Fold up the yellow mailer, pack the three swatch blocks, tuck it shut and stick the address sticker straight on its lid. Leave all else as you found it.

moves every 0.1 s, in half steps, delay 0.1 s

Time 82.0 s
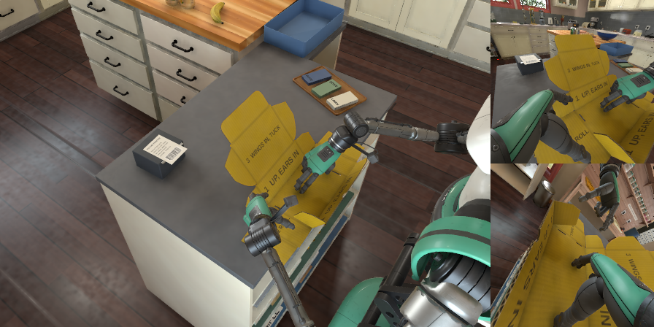C550 R548750440487598514420498439096t515488622i523602625m506606625r490540566l479539559e652725459 L516732397552576539560500420096t515512623i524396625m507394625r490460566l478461560e544712286

L425532510488500514500
L442542520490500513500
L475552527492500509500
L507556532
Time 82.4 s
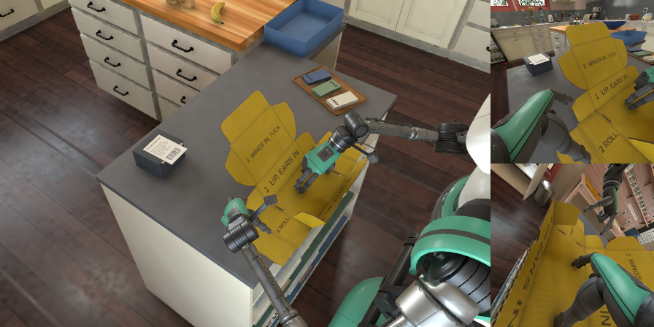C550 R548750440487598514420498439096t515488622i523602625m506606625r490540566l479539559e652725459 L502739399544584532560500420096t515512623i524396625m506394625r490460566l478461560e540712293

L529538515500500500500
L537508489503500498500
L544486479507500492500
L549478485506500488500
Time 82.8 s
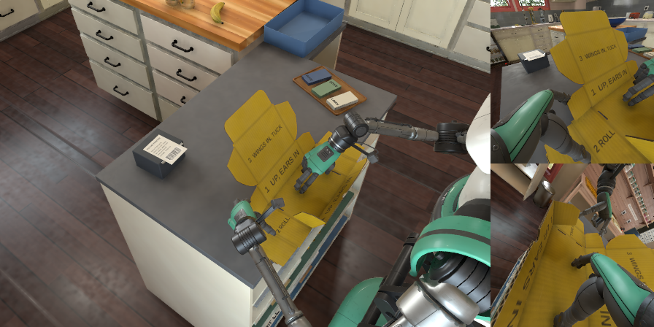C550 R548750440487598514421498439096t515488622i523602625m506606625r490540566l479539559e652725459 L507744400544583534560501420096t515512623i524391623m507394625r490460566l478461560e542715293

L550474499506502485500i500503501
L551476517509502485500
Ri502489502 L548482529507504490500
L545492536504506495500i502498499
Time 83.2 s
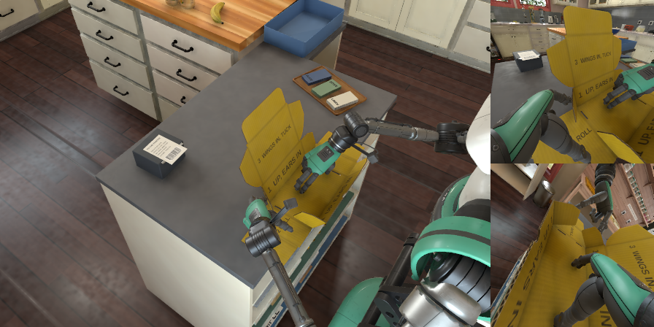C550 R548750439487598514420498439096t515488622i523602625m506606625r490540566l479539559e652725459 L519738401551577539560500420096t515512623i522397625m507394625r490460566l478461560e545714287

Ri502489503 L537502542500510500500i502497499
L529514544497514502500i502496499
L515524549496518505500i502495498
Ri502490502 L502532552496522508500i501496498
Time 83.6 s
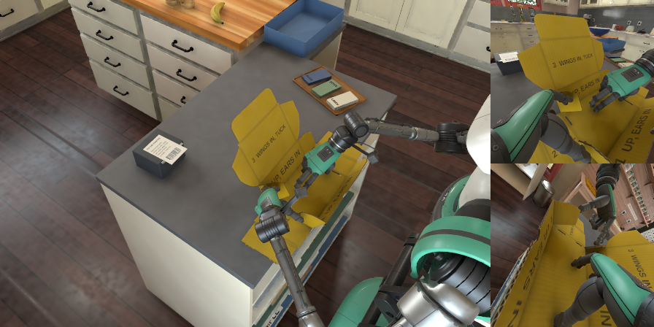C550 R548750440487598514420498440096t515488622i523602626m506606625r490540566l479539559e652725459 L526739409554577534553499415096t515512623i524395625m507394625r490460566l478461560e544717294

L498516527496512505500
L500492490499496498500i499500500
R504526502t502504501 L499480466504484495500i499501501
L492480460505482494500
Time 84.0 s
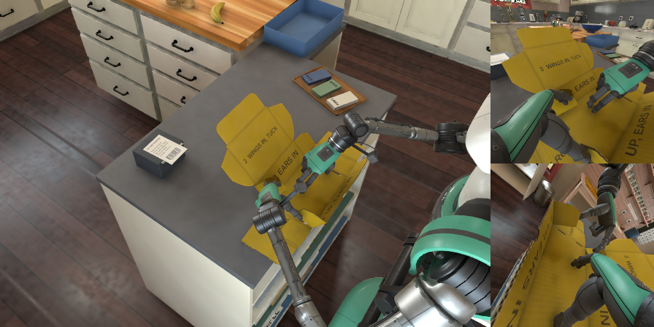C550 R548750440487598514420498440096t516488622i524602625m506606625r490540566l479539559e652725459 L527741411554578530550499413096t515512623i524393623m507394625r490460566l478461560e542719300

L482484463504484492500
L474490470502488493500
L469496473500492497500
L469502476498496501500
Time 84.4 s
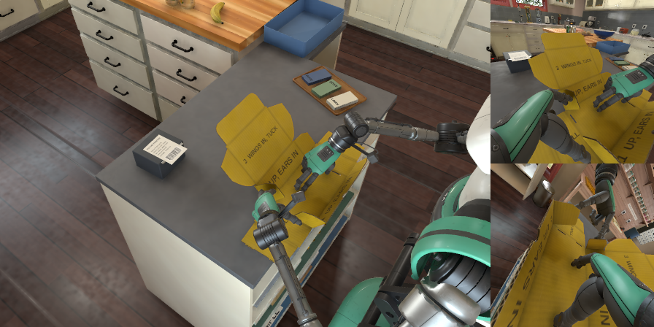C550 R548750440487598514420498440096t515488622i524602625m506606625r490540566l479539559e652725459 L523737404553575539559500419096t515512623i524394624m507394625r490460566l478461560e545716290

L469506479495498504500
Rt503504501 L472510484495500506500
Ri501490502 L480508493
hold
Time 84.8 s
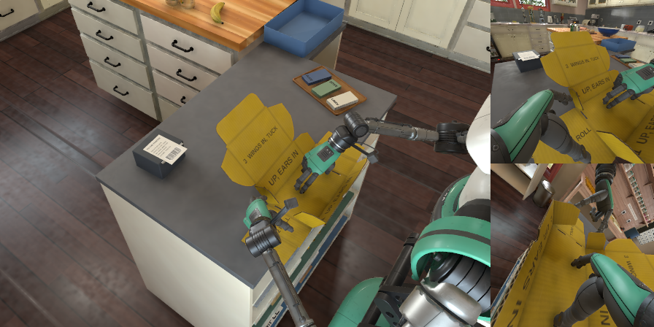C550 R548750440487598514420498440096t516488622i524602625m506606625r490540566l479539559e652725459 L517738399550578538560500420096t515512623i524394624m507394625r490460566l478461560e545714287

L497502502
hold
hold
hold
hold
L500502503
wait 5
R504506502 L490466487498504501500t500490501i500505501m500506500
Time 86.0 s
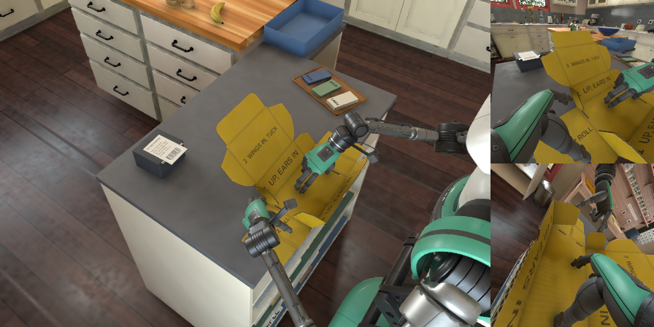C550 R548750440487598514420498439096t516488622i524602625m506606625r490540566l479539559e652725459 L517739399550578537560500420096t515512623i524394624m507394625r490460566l478461560e545714287

R504482502 L484434477496510505500t500484501i500511501m500512500
R507442502t501502501 L497434487493520510500t500485501i500512501m500513501
R510408503499498498500t498498501i500504500 L516450505491526515500t500488500i500512500m500513500
R520402510495502496500t497497500i499511497 L526462518492530516500t500487500i500511500m500512500
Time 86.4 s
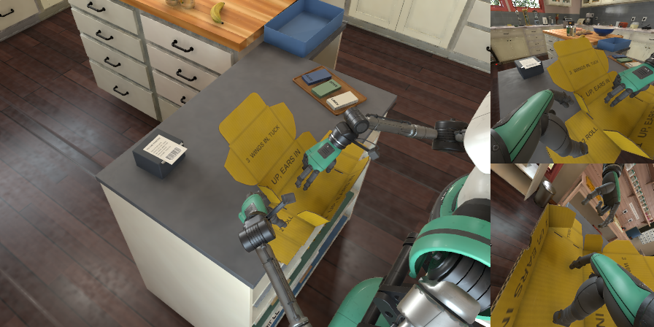C550 R549744440489598514420500439092t518492623i525592627m506606625r490540566l479539559e650723460 L515729396549581531554500416078t515498624i524405626m507405625r490460566l478461560e541709287

R526410520489510496500t498497499i499511497 L527470522493530518500t500486500i500511500m500512500
R530438530484518495500i499507498e509490511 L528476524495528519500t500494500i500511500m500512500
R532466536480524493500 L530482525495528519500t500497500i500510500m500505500
R535484539478526491500i500501500 L529488528496526521500t500498500i500505500m500505500
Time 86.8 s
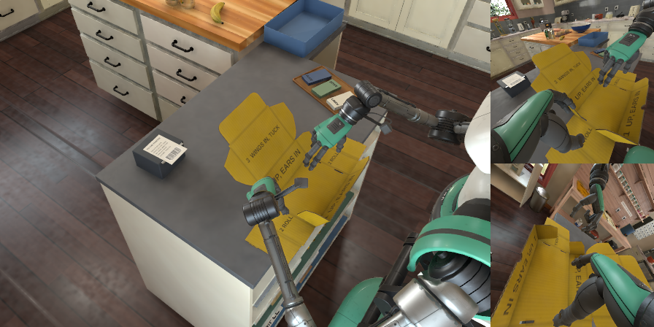C550 R554726444492599507416497445096t516489623i524605624m506606625r490540566l479539559e649719465 L521722400543589517534501406049t515484624i524419626m506420625r490460566l478461560e536708294

R535490539478528491500 L528494529497526522500i500503500
R535492539477528493500 L528500529497524522500i500503500
R533492540477528493500 L528502529500524523500t501488498i500508499m500506498r500500498l501500498
R533494540478528491500 L529506531501524524500t500498500i500501500m500502500r501500500l501500500
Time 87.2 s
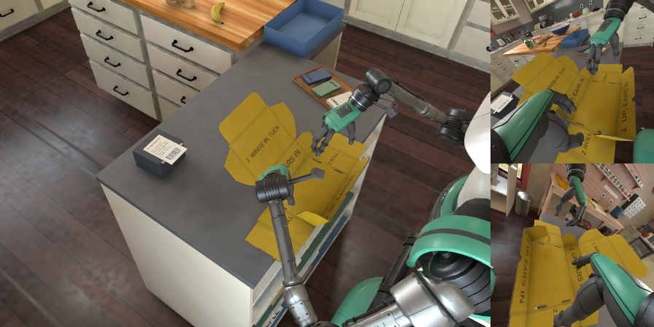C550 R562723451497600491407494465096t515488623i524606624m506606625r490540566l479539559e657719465 L526721405530595507514502401042t515482624i524426626m506425625r490460566l478461560e532708303

R534494537478528491500 L529508531501524524500i500498500m500499500r500500501
R534496537478526494500 L529508531501524524500t499505501m500497501r500500501l500500501
R534498537478526494500 L529510531501522524500i500498500
R533504533477528493500 L528510529502522526500
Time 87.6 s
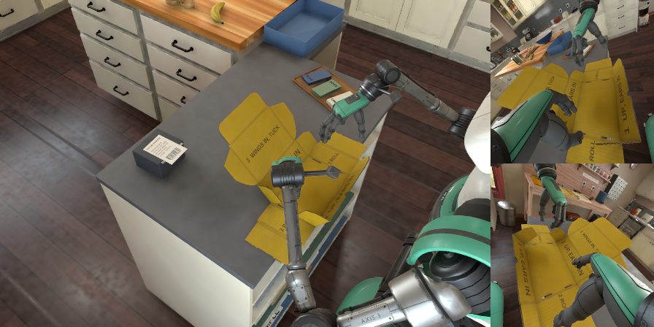C550 R569721459498597475401494486096t515488623i524606624m506606625r490540566l479539559e665719465 L532723412513599503495504400038t515480624i524427625m506426625r490460566l479461560e531709310

R532512528475526494500 L528512529502524526500
R533526523475524497500 L526518530501524524500
R531540517475524497500 L524528532501522524500
R528558506474524500500 L516552528500516520500
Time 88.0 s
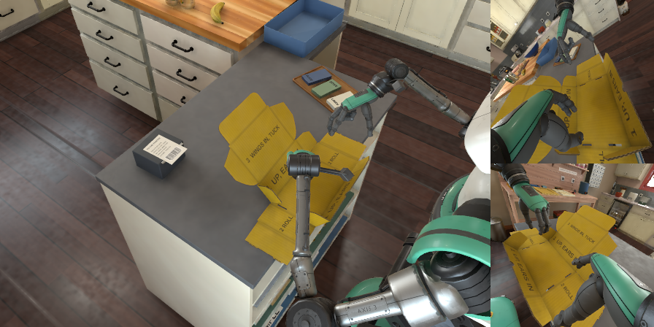C550 R577724465495591458400497507096t515488623i524606624m506606625r490540566l479539559e674720461 L537726419494600504476502403040t515481625i524426625m506426625r490460566l479461560e530709317

R526574498472522504500 L506578521500512513500
R525584490471522505500e535540428 L497594512
R521584489472520504500 L490594507501502502500
R512554493484512502500 L492570503
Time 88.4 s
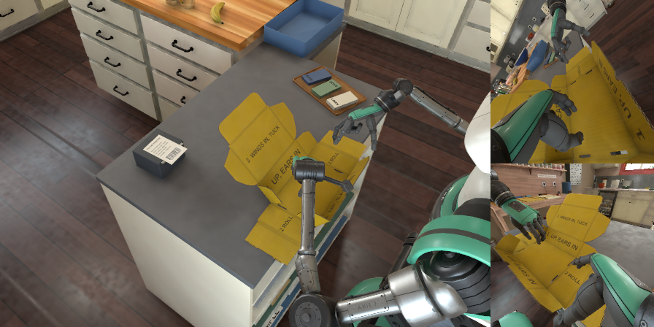C550 R582739464484579441403499524096t515488623i524606624m506606625r490540566l479539559e683727449 L538741424484599505467499406040t515481625i524426625m506426625r490460566l479461560e533714319

L498542501
R500500500 L500524500
R500500500 L499524496
L498526497i501497501
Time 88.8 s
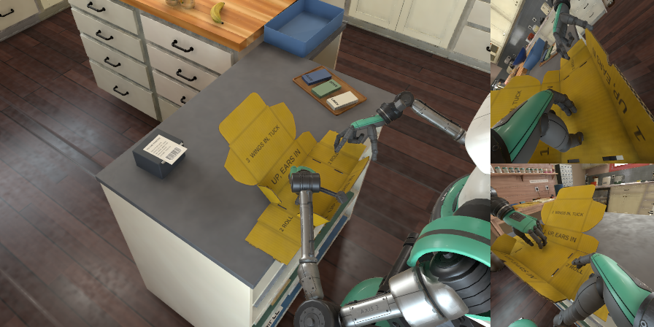C550 R584745463480575437404500529096t515488623i524606624m506606625r490540566l479539559e685730443 L538750425484598507467501406039t515481625i523428625m506426625r490460566l479461560e536716317

Lt501500500
Li501496501
Li502495501
hold
Li502494502
R495502504 Lt501499500
Li502493502
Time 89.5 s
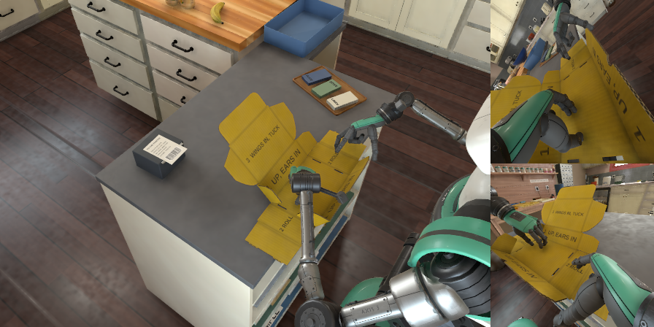C550 R584745463480575437404500529096t515488623i524606624m506606625r490540566l479539559e685730443 L538750425484598507467502406039t515481624i523428625m506426625r490460566l479461560e536717317

R495500504
Lt501499500
L499526496i502492501
Lt501498500i502491501
hold
Li502491502
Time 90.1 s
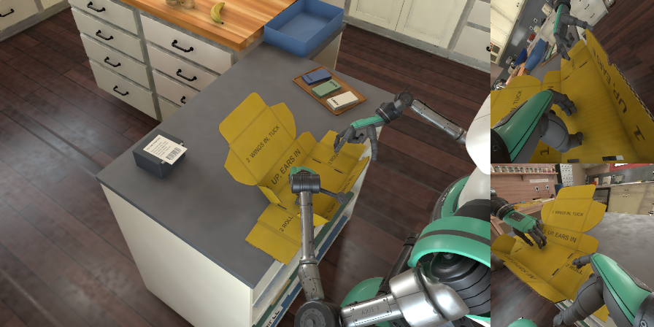C550 R583745463480575437404500529096t515488623i524606624m506606625r490540566l479539559e685730444 L538750425484598508467502406039t515480624i524427625m506426625r490460566l479461560e536717317

Lt502499500i502491502
hold
Li502490502
hold
Li502489502
hold
Li502488501
R494502495 Lt501500501
R483502468 Li503487501
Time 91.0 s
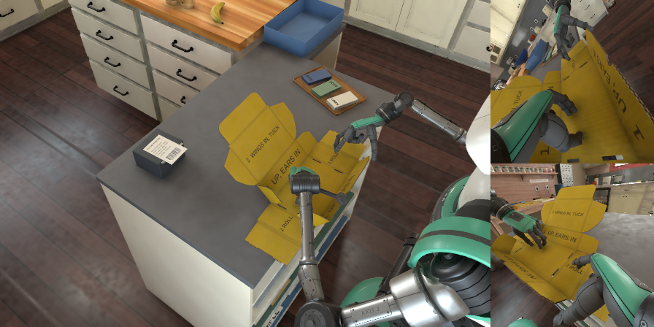C550 R583745463480575437404500529096t515488623i524606624m506606625r490540566l479539559e685730444 L538750425485598508467503406038t515480624i523428626m506426625r490460566l479461560e536717317

R469500453500498500500
R457496483 Li503487501
R446492522
R440486531 Lt500502500
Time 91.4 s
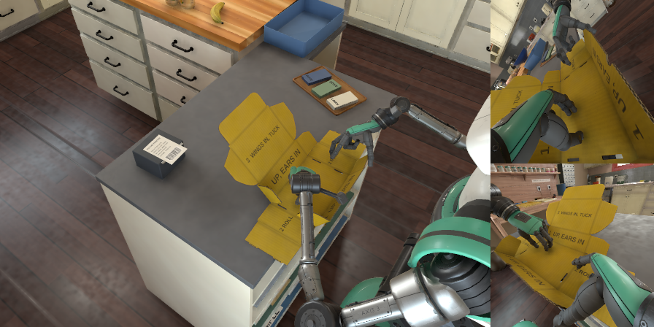C550 R578745457481575437404500528096t516487622i524606624m506606625r490540566l479539559e682731443 L538750424484598508467502406038t516479625i524427625m506426625r490460566l479461560e536717317

R439480519 Lt500503500i503487501
R438478502t499501500
R442480487 Li503486501
R448488475 Lt500503500
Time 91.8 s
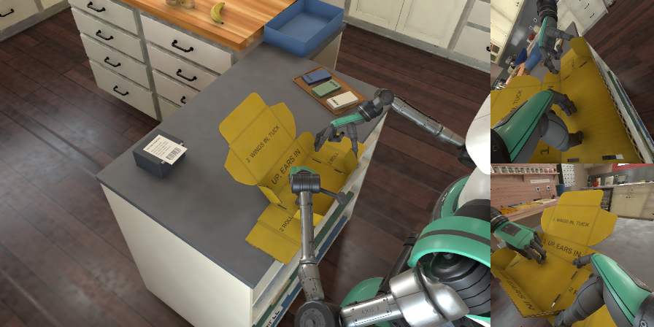C550 R565741461481575437404500528096t515488622i524606624m506606625r490540566l479539559e670730450 L538750424484598508467502406038t516480624i524427625m506426625r490460566l479461560e536717317

R455494464503500500500t501502501
R463502455506500498500t502503501
R472510451508502497500t503505501 Li503485501
R484520447509502498500t503505501 Lt499503500
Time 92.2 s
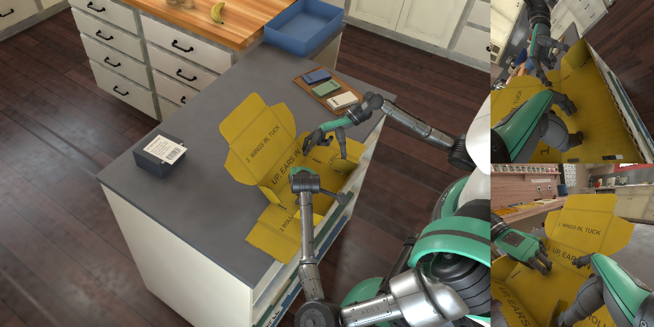C550 R556739453482577438404500528096t513487622i524606624m506606625r490540566l479539559e663731450 L538750424484598508467502406038t516480624i524427625m506426625r490460566l479461560e536717317

R493522452509500498500t503504501
R497506490502500499500t502501500 Lt499504501i503484501
R498490530496500501500
R504486548491500502500
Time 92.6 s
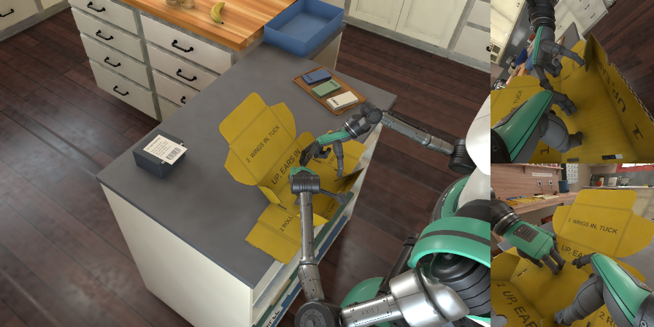C550 R554742444483580442404500528096t516493623i524606624m506606625r490540566l479539559e663733448 L538750424484598508467502406039t515480624i524426625m506426625r490460566l479461560e536717317

R512488549491500502500
R517492545494500502500t500499500e508496504
R522496541494500502500t499496500
R527502535 Lt500504500i503484501
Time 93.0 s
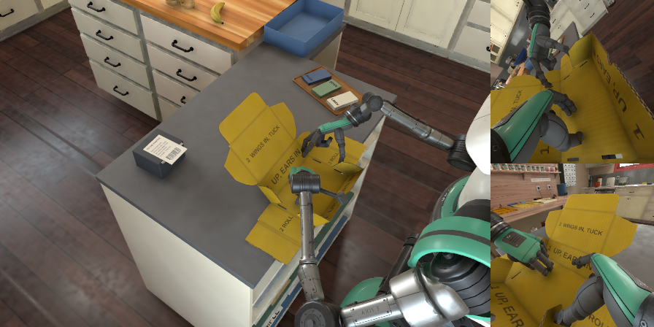C550 R556739454481576438404500528096t517492623i524606624m506606625r490540566l479539559e663731450 L538750424484598507467502406039t515480625i524426625m506426625r490460566l479461560e536717317

R532502536497500500500
R540482545t499499500 Lt500505500
R542462558
R533464568503500498500
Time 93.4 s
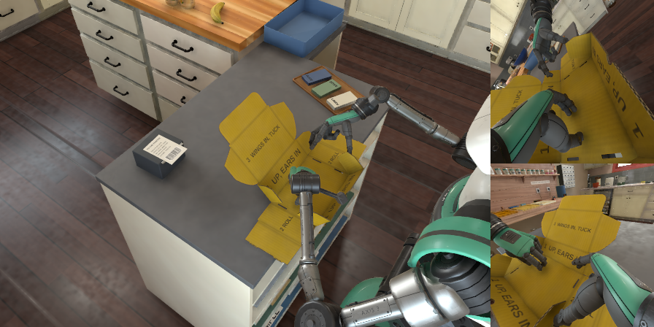C550 R564737462481575436404500528096t516488623i524606624m506606625r490540566l479539559e668730452 L538750424484598508467502406040t515481624i524425625m506426625r490460566l479461560e536717317

R513478576509500495500
R485502579514500495500
R464522578516500495500 Lt500503501
R456538564518500494500
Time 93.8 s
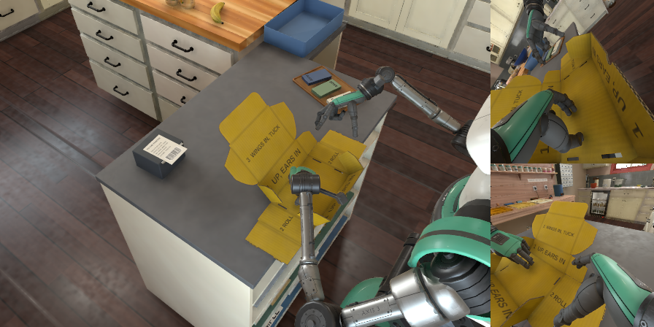C550 R567732477483579441404500528096t515488623i524606624m506606625r490540566l479539559e666724459 L538750424484598508467502406042t515482624i524425625m506426625r490460566l479461560e536717317

R457546543516500495500 Lt500502501
R464556505 Li503486501
R476556473
R509532463498502501500 Lt500502500i503487501
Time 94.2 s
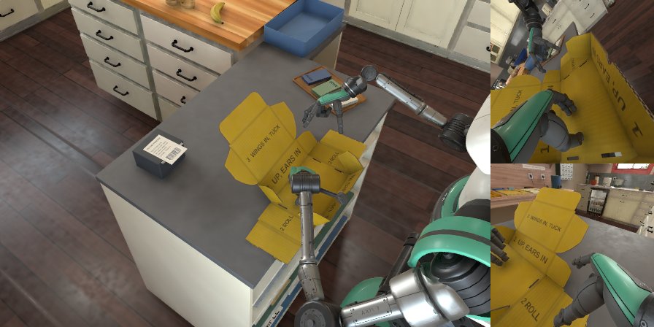C550 R559741486485585449404500528096t515488623i524606624m506606625r490540566l479539559e658722462 L538750424484598508467502406041t515481625i524425625m506426625r490460566l479461560e536716317

R534502466494502502500
R537482466490500503500
R527474459484498502500i501495502 Li502487501
R511474451484496502500i501494502
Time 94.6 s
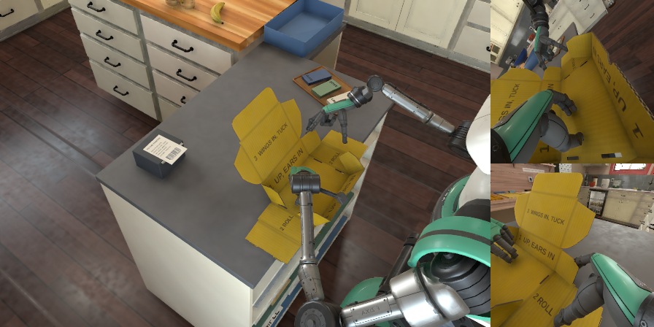C550 R564742479482583447405499530096t515488623i523610623m506606625r490540566l479539559e665726458 L538750424484598508467502406041t515482625i524425625m506426625r490460566l479461560e536716317

R495478448486496501500 Lt501501500
R485486448488496501500 Li502487501
R478496449494494502500i502500500
R472508454500488500500i502500500 Lt501501500i501488501
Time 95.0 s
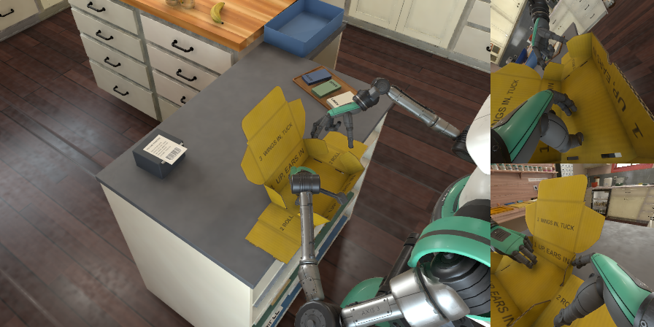C550 R564737468482577439404500528096t515488623i523604625m506606625r490540566l479539559e667728455 L538750424485598508467502406041t515482624i524425625m506426625r490460566l479461560e536717317

R468518462506484498500
R459530473509480498500i501501500
R459530486509480498500 Lt502500500
R487508500502494499500i500501499
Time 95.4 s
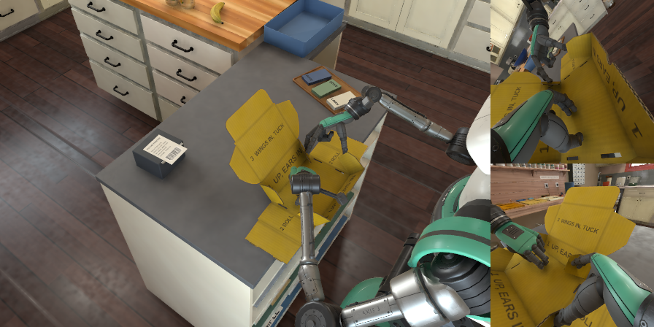C550 R558740459489579440402500517096t515488623i525604625m506606625r490540566l479539559e661728455 L538750424484598508466503406041t514482624i524425625m506426625r490460566l479461560e536717317

R519486511496510501500i499501500 Li502489501
R532478518493518500500m500501500
R531480527491518502500
R523486533491514502500 Li502490502
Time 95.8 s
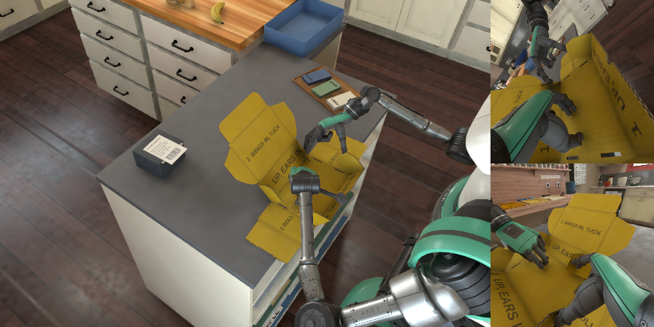C550 R560739460487578439402500520096t515488623i524606624m506606625r490540566l479539559e663728455 L538750424485598508466503406041t515481624i524424625m506426625r490460566l479461560e536717317

R518494539494508499500
R513500540499504498500e504498502 Lt502500501i502491502
R511506540504504499500 Lt500499500i502490501
R507510535506502498500
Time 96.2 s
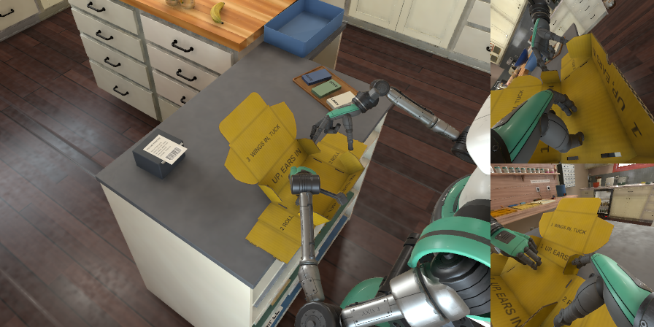C550 R564737467482576437404500528096t515488623i524606624m506606625r490540566l479539559e667728455 L538750424485598509467503406041t516481624i524425626m506426625r490460566l479461560e536717316

R503512530506500498500 Lt499499500i502490500
R499508518 Li502491500
R498504507502500499500 Lt499500500
hold
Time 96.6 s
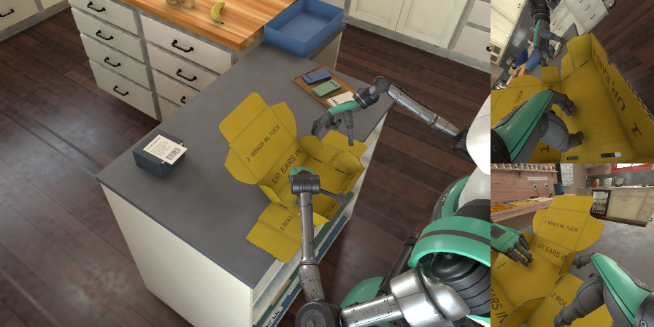C550 R565738473482578441404499528096t515488623i524606624m506606625r490540566l479539559e667727456 L538750424485598508467503406040t516480624i524424626m506426625r490460566l479461560e536717317

hold
Li502492501
hold
R498504504 Li502493501
hold
Lt498500500
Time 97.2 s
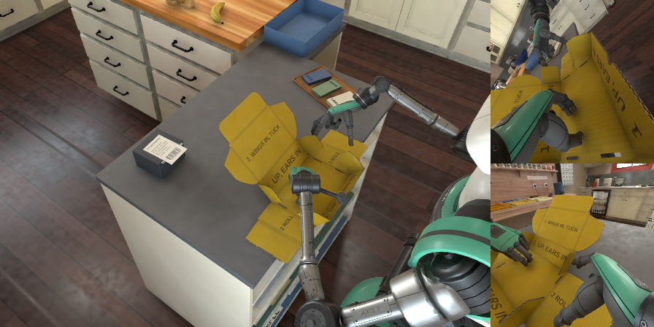C550 R566738473482579441404500528096t515488623i524606624m506606625r490540566l479539559e667727456 L538750424485598508467503406040t516481624i524425626m506426625r490460566l479461560e536717317

hold
hold
Li502494501
hold
hold
hold
hold
hold
hold
Li502495501
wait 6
Lt500500501
Li502495501
hold
Li502496500
Lt500501500
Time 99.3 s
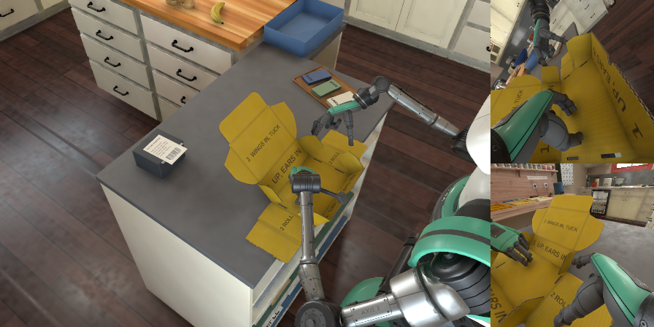C550 R566739473482579441404500528096t515488623i524606624m506606625r490540566l479539559e667727456 L538750425484598508467502406040t514480625i524425626m506426625r490460566l479461560e536717317

hold
hold
Lt500501500i501497501
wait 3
Lt501501500i501497502
hold
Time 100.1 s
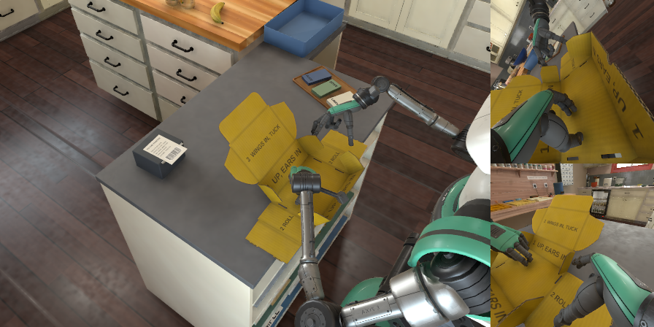C550 R566739473482579441404500528096t515488623i524606624m506606625r490540566l479539559e667727456 L538750425484598507467502406040t514481624i524425625m506426625r490460566l479461560e536717317

L496526495
Lt501500500
hold
hold
hold
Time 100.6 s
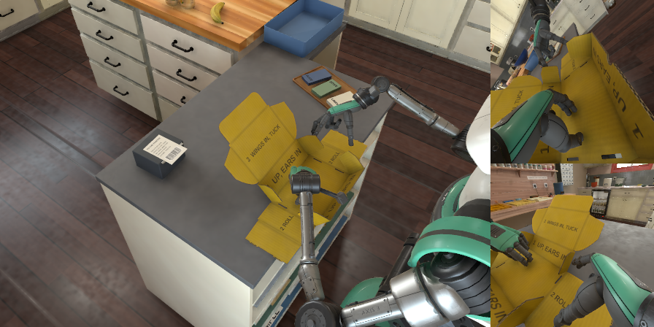C550 R566739473482579441404500528096t515488623i524606624m506606625r490540566l479539559e667727456 L538750425485598509467503406041t515481624i524426626m506426625r490460566l479461560e536717317

hold
Lt501499500
hold
Lt502499500
hold
Li501496500
hold
R491504515490504503500 Lt502499500
R484504532476510506500
R479506541469514509500
R476506544467514510500
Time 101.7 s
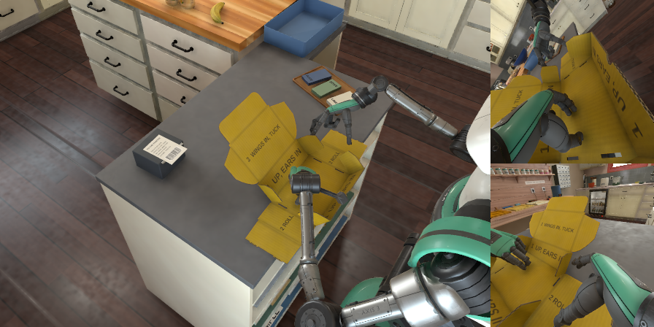C550 R564739476478573435405500532096t515488623i524606624m506606625r490540566l479539559e665727456 L538750425484598508467502406040t515481624i524425625m506426625r490460566l479461560e536717317

R476506544467514510500
R476506541467514510500 Li501498501
R474504535469516509500
R473500531469516509500 Li501498502
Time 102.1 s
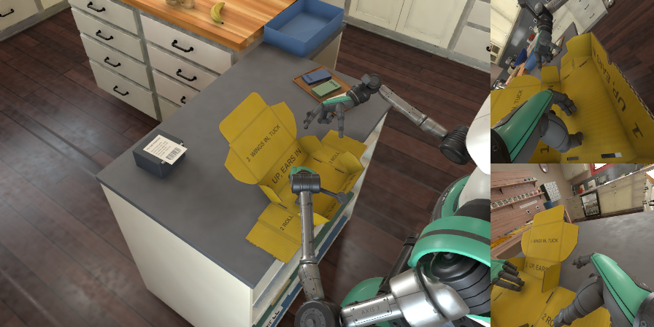C550 R559739484466553422409502541096t515488623i524606624m506606625r490540566l479539559e657728455 L538750425484598508467502406040t515481624i524425625m506426625r490460566l479461560e536717317

R470498523469516509500
R466496518470516510500
R463494511470518510500 Li501497501
R460490503470518510500
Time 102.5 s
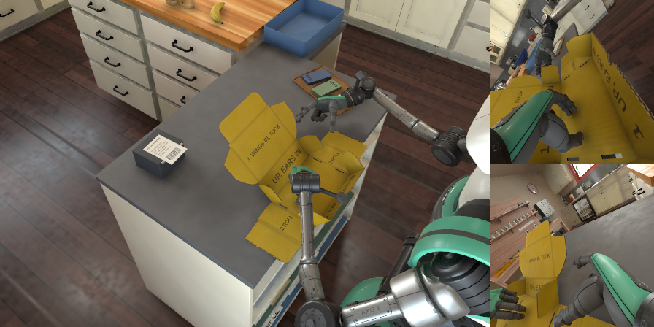C550 R552737489453531417414506551096t515488623i524606624m506606625r490540566l479539559e651729454 L538750425485598508467503406040t515481624i524426626m506426625r490460566l479461560e536717317

R461478485475516510500
R464466460482512509500
R489456453489508506500 Lt501499501
R522448460
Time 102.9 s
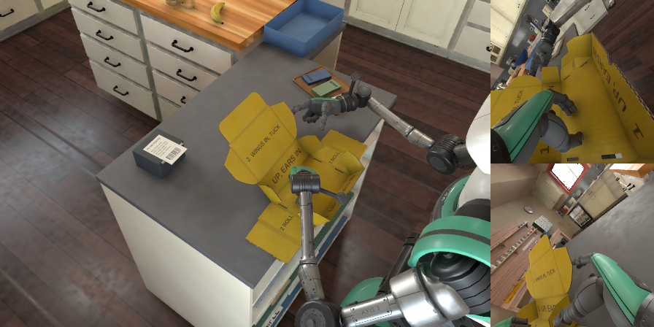C550 R544731485442511419420510559096t515488623i524606624m506606625r490540566l479539559e648732448 L538750425485598508467503406040t515481624i524426626m506426625r490460566l479461560e536717317

R522472486
R497512515
R504532545
R540532562
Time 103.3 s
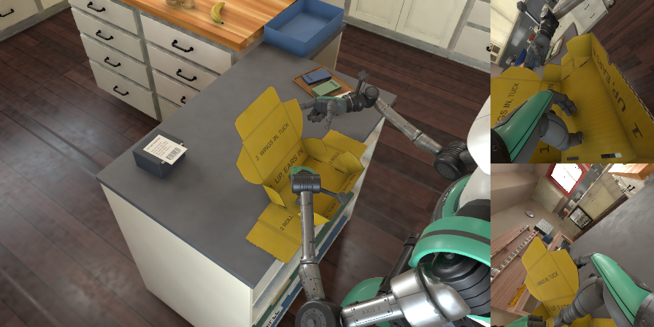C550 R547726481441509420421510560096t515488623i524606624m506606625r490540566l479539559e652734445 L538750425484598508467502406039t515480625i524425626m506426625r490460566l479461560e536717317

R577526547503498500500 Lt501501500
R597522511506498501500 Li501498500
R603520486507498502500 Lt501501499
R601518477506498501500
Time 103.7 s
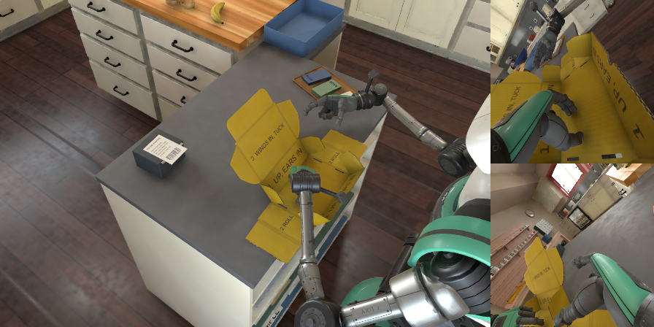C550 R561731490441511420420509560096t515488623i524606624m506606625r490540566l479539559e659734446 L538750425484598508467502406040t515481625i524426626m506426625r490460566l479461560e536716317

R601518477506498501500
R603518476507496502500
R603518476507496502500
R603518476506496501500 Lt500500501i500497501
